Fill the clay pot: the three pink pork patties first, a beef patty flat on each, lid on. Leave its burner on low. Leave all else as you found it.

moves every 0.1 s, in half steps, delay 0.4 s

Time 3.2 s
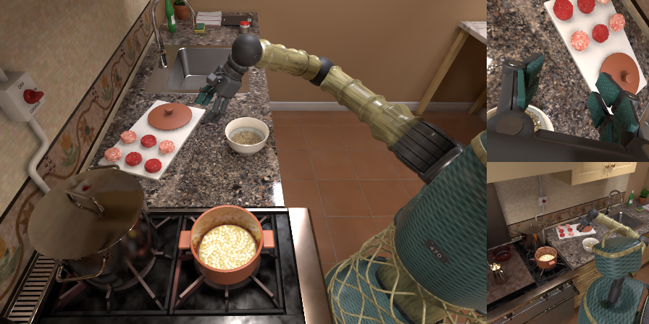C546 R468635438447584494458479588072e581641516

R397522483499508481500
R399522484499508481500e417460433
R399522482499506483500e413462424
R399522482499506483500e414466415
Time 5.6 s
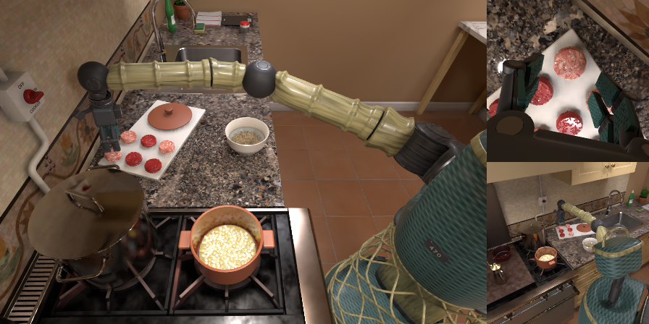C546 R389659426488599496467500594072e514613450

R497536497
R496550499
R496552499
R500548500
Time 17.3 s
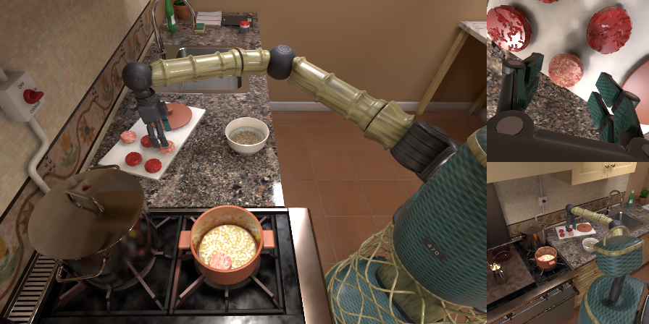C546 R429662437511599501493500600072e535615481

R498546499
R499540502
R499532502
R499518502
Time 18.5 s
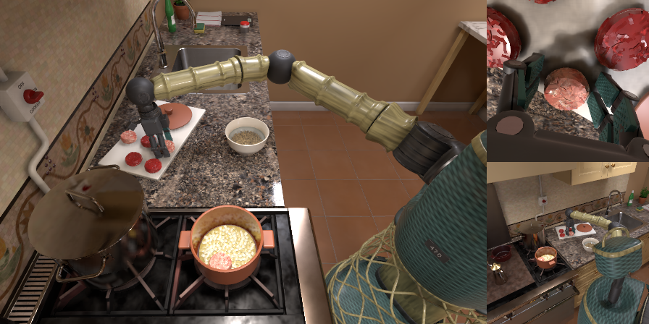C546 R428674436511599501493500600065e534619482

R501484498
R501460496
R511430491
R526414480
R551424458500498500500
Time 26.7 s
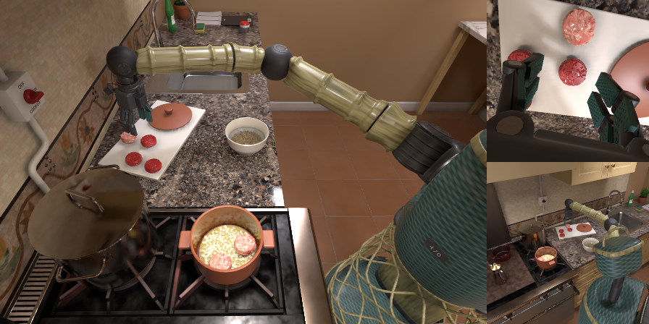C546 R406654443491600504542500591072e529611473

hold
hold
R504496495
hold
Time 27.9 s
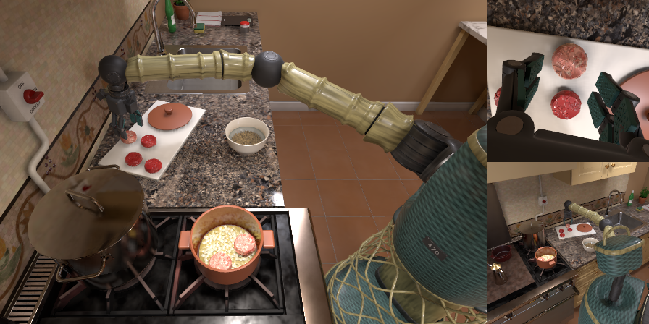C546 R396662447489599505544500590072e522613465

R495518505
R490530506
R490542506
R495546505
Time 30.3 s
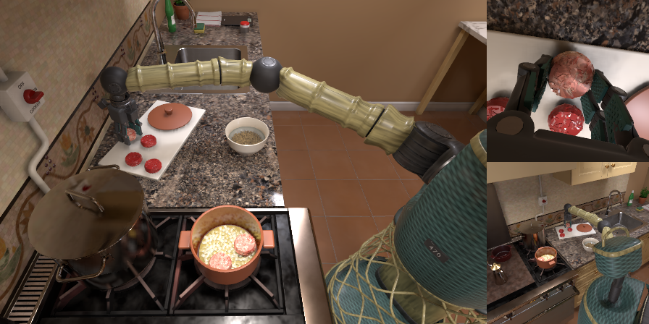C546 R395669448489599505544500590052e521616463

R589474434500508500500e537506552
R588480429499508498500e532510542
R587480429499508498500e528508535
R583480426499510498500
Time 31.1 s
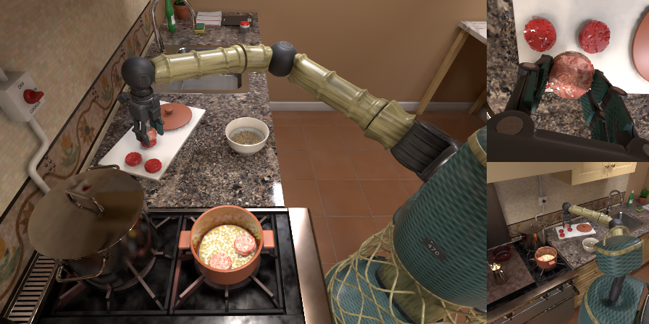C546 R425652426489599507553500585052e535611481

R571482424499510498500
R567484423499508498500
R566484421499508498500e488490484
R566482415499510498500
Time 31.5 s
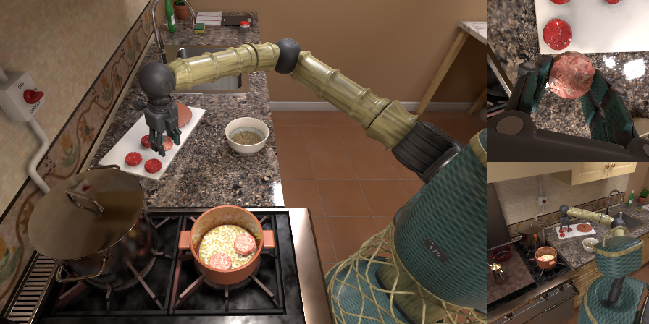C546 R442647410489599508558500581052e538610484

R565482410501510498500
R563482408500510500500
R560488407498508499500
R556492406499508498500e471478455
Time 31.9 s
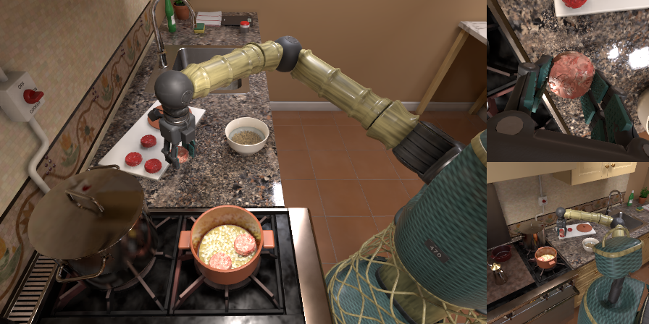C546 R457644393490599508564500577052e537607482

R556494404499510498500
R554496403501510498500
R550498404500510500500
R545504407498508499500
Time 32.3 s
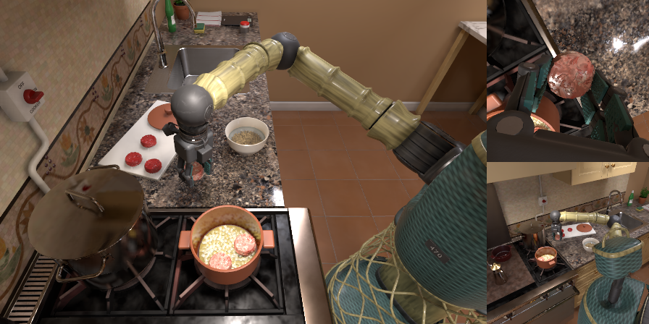C546 R470641373490599509569500572052e533602475

R540508416498506499500e473482442
R531512436498504499500e478492454
R518514459498504499500
R507508481
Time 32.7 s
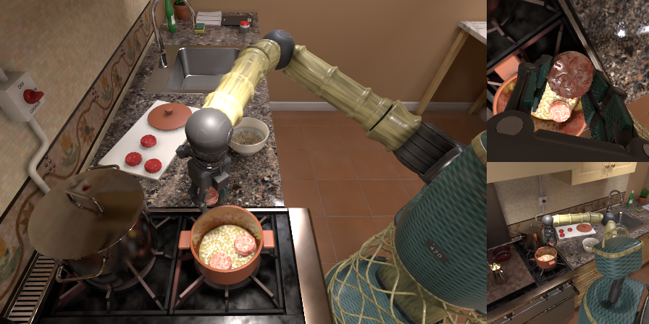C546 R482640353491599510574500567052e526595463

R504502495500500500500
hold
hold
hold
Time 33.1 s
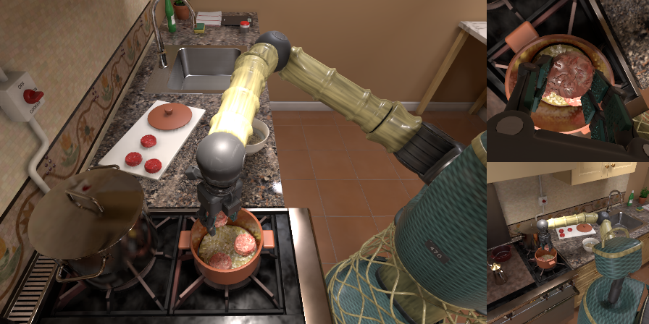C546 R487643341492599509577500564052e522592453

hold
R500498500
R498500501
R499500502
hold
R500498500
hold
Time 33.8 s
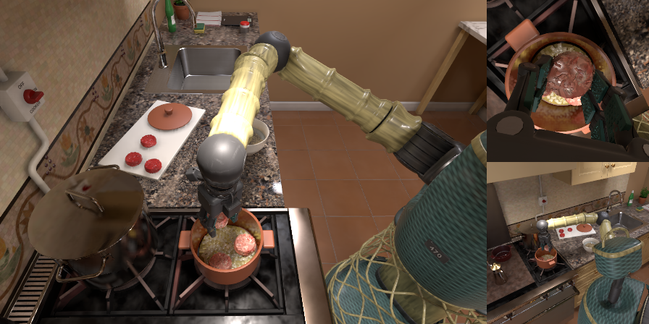C546 R487643341492599509576500565052e522592453

R500502500
R500516500
R499532502
R496552505
R496564507
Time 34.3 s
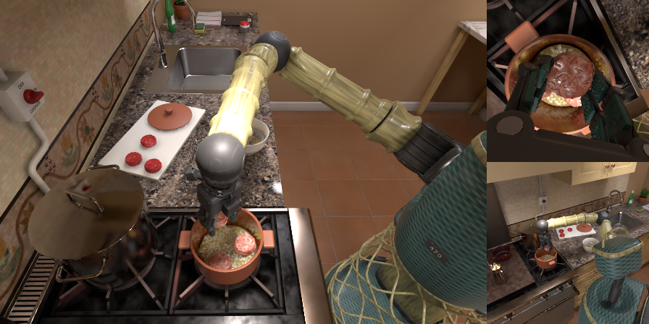C546 R487643341492599509576500565052e522592453

R496564505e493530509
R497554503
R499542502
R502532499
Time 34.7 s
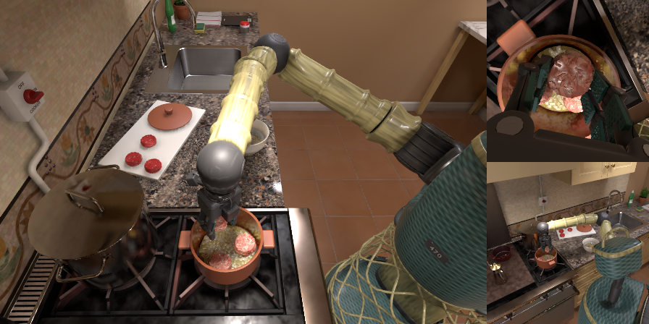C546 R486650342492599509576500565052e521595454

R502528499
R501522498500500500509
R500510500
hold
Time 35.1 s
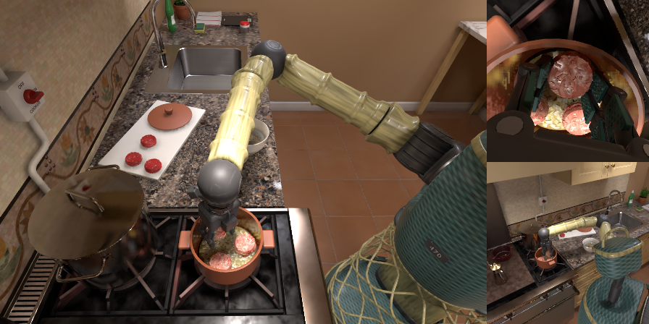C546 R485663343492599509576500565052e520600455

hold
hold
hold
R501482498
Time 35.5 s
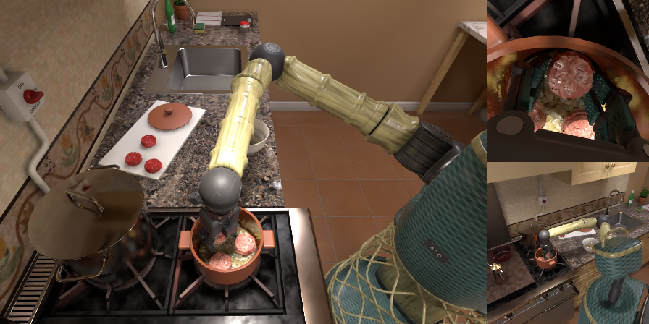C546 R485667343492599509576500565061e519602454

R501462498
R502440499
R502424499e507478498
R504414495e507472496
R504416495e507470491
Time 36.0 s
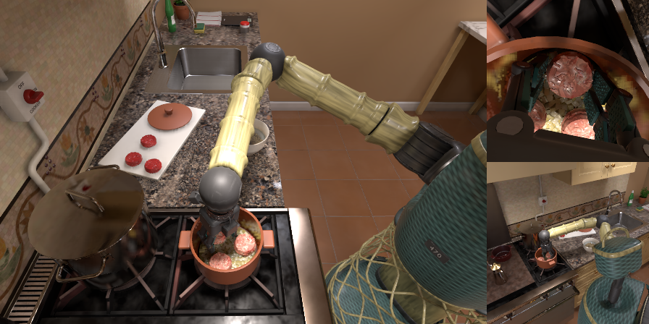C546 R485666343492599509576500565061e520601455

R504434495
R503456497
R501480498
R501494498
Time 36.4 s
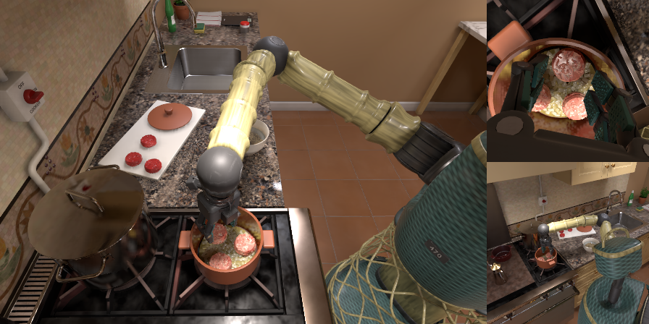C546 R486650342492599509576500565061e521596454

hold
hold
R497500518500498500511
R489500539500496500500
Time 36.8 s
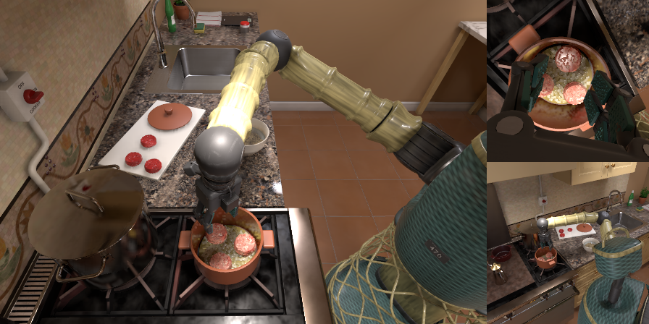C546 R486640342492599509576500565061e522592453

R480500565500492500500
R470500583500488500500
R463500594500488500500e530536569
R456500596500488500500e530538563
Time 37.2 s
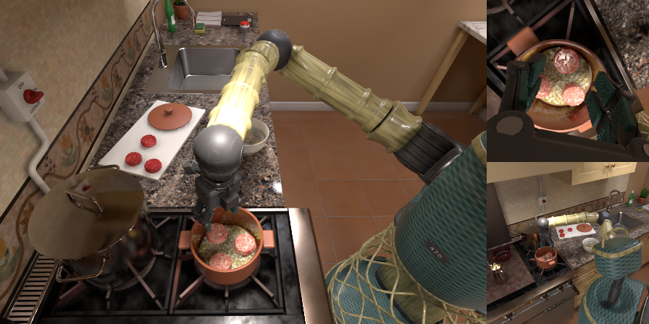C546 R486640344492599509576500565072e523592454

R451504592500486500500e530534556
R448508589500486500500e528528547
R440512587502486501500e524528540
R435516582502484501500e518528532
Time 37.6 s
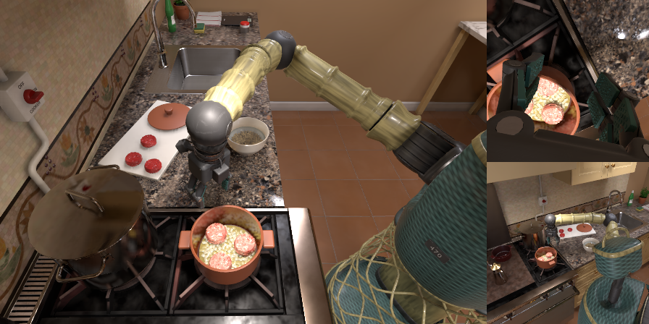C546 R478640363491599508570500571072e528597467

R431522576501484502500
R427526573501486502500
R423528568502486501500
R419530560500486500500
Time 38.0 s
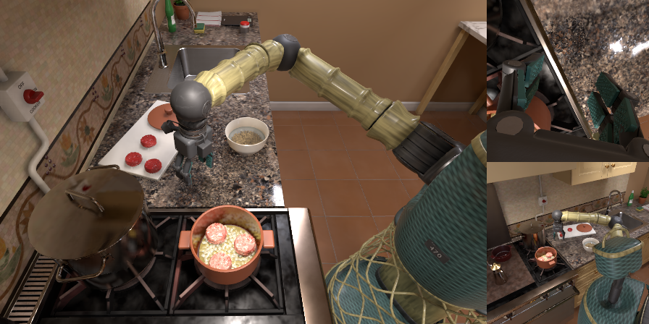C546 R466642382491599507562500579072e535604478

R416532555499486502500
R416536553501486502500
R419540544501488502500
R429544532501492502500
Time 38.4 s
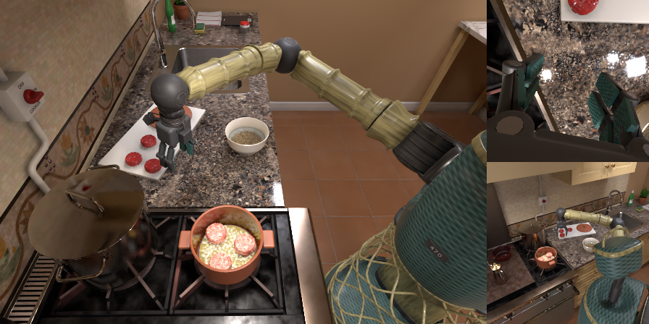C546 R450648398491599506552500585072e537609482

R448538521e485514485
R470528512e490514491
R487514503
hold
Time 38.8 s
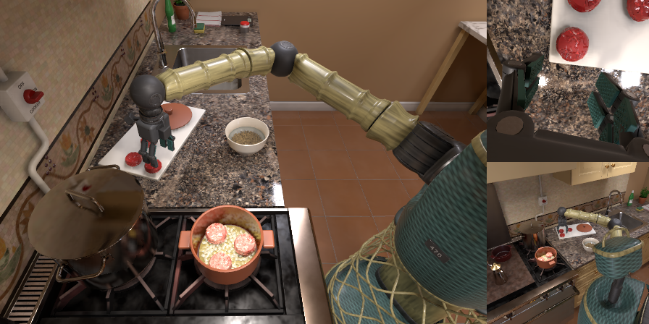C546 R432657409490599505544500590072e534611480

hold
hold
hold
hold
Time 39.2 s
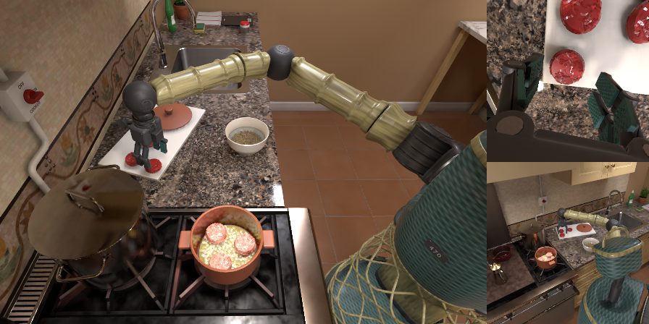C546 R426662412490599505543500590072e532613477

R501514498
R502528501
R501540502
R500544500
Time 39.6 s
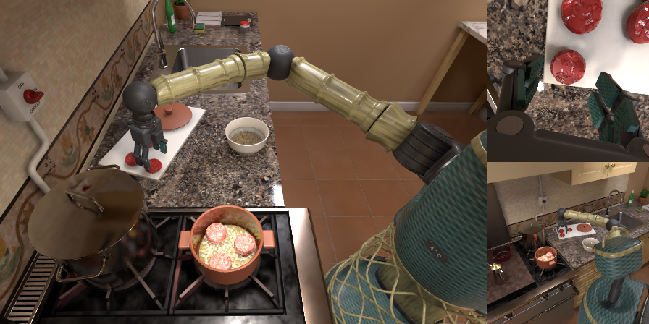C546 R426662412489599506543500590072e532613477

R501540498
R502530499
R502514499
hold
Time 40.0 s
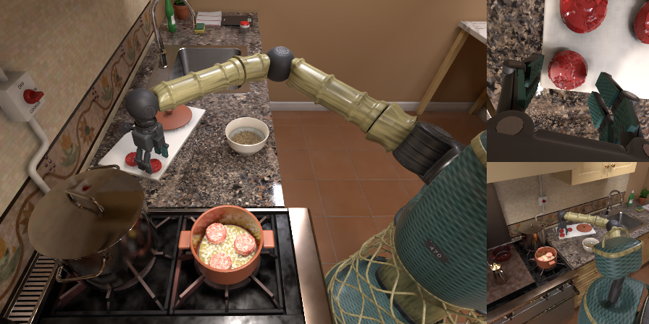C546 R426669412489599506544500590072e532614478

R501498498
R501498498500500500479
hold
hold
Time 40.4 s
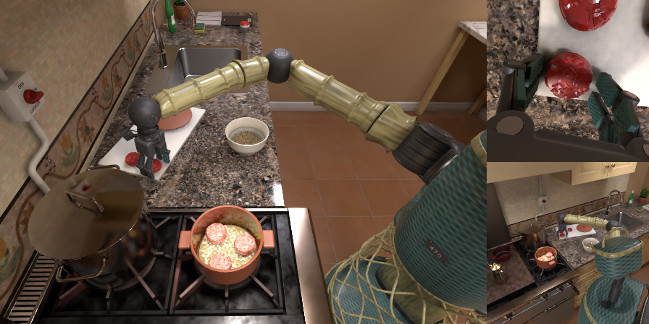C546 R426674412489599506544500590072e531616478

hold
hold
hold
hold
hold
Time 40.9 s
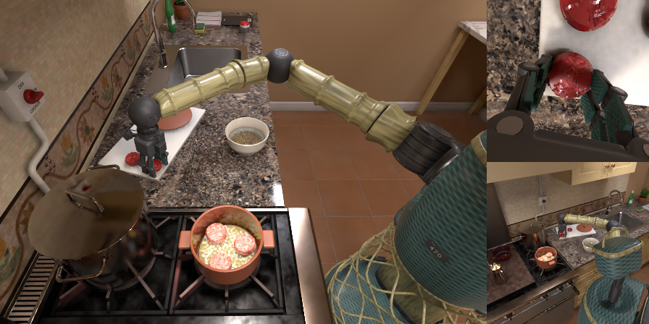C546 R426674412489599505544500590052e531616478

R500484500
R502462499
R510432494
R525414486499502502500
R551422473500506500500
R576440459500510500500
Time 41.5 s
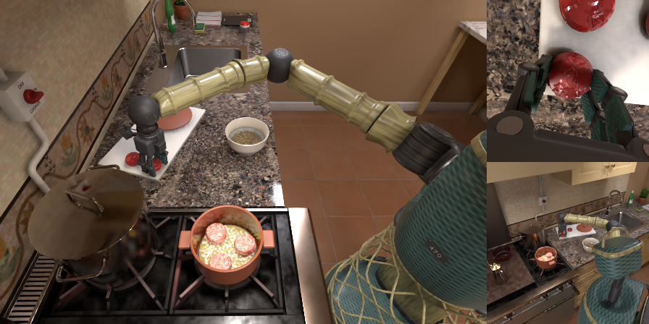C546 R426672412490599505544500590052e531616478

R585456449500512500500e517498519
R588464446501514498500
R586468439501514498500
R583466434501514498500
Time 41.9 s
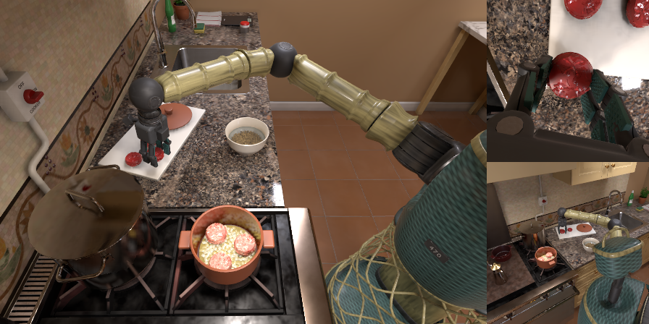C546 R433656408489599505546500589052e534611479

R580464429501514498500
R576468424501512498500
R571474418499514498500
R568480415499514498500e478478467
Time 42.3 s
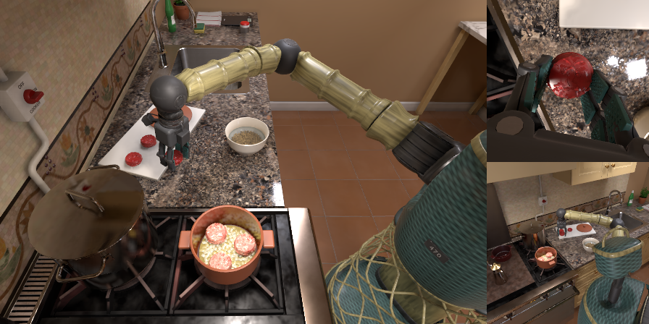C546 R452648396489599507555501584052e537610483

R563484410501514498500e473476457
R558490406501516498500e470470450
R552494403499516498500e467470441
R549498400499514498500
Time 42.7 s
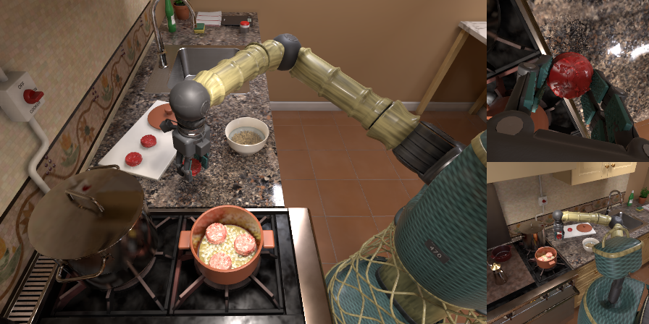C546 R468642380490599508563500577052e535604479

R540504403500512500500
R531510411500510500500
R523514432498508499500
R514514456
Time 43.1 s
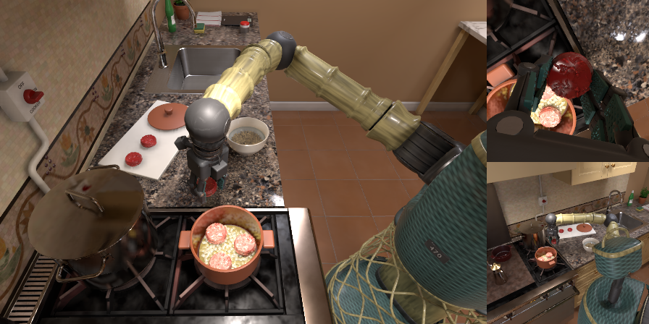C546 R480640360491599509572500570052e529598468

R505508481
hold
hold
hold
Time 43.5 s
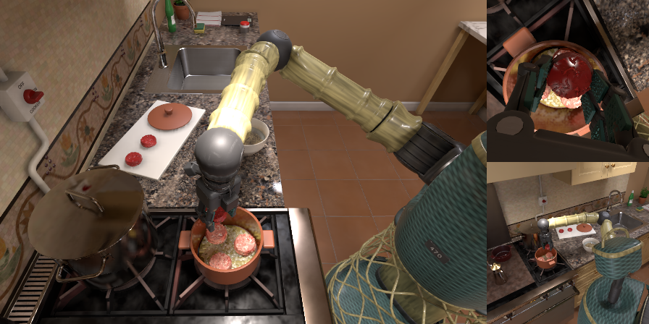C546 R486642343492599510576500565052e523592455

R499514502e497512503
R496530505e495520505
R494548507
R496556507
R499550504
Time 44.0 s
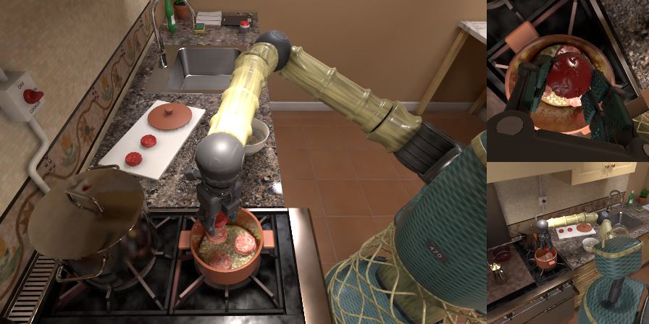C546 R487643341492599509576500565052e522592453

R499540502
R500532500
R501524498500500500509
R502512499
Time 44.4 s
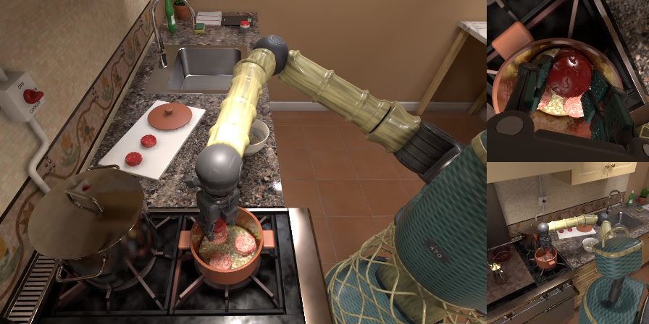C546 R486653343492599509576500565052e521596454

R502504499
hold
hold
hold
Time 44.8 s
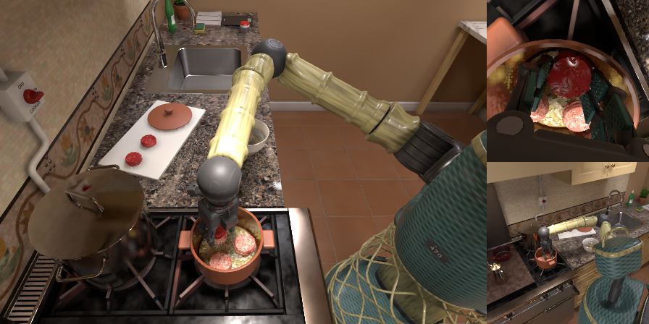C546 R485660343492599509576500565054e520599455

R500482500
R500460500
R503434497e505482497
R502418499500500500511e507478498
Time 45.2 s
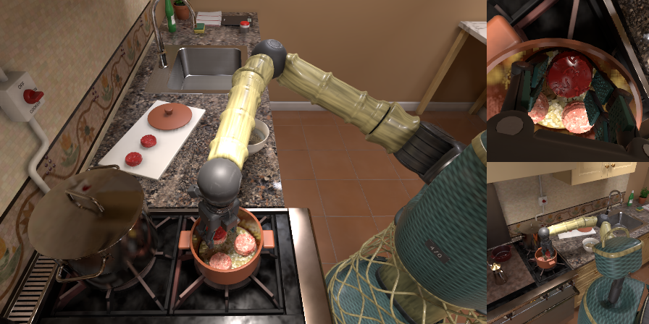C546 R485661343492599509576500565061e520599455

R493424523501494498500
R483438551499486498500
R475466580499480496500
R467490595499476496500
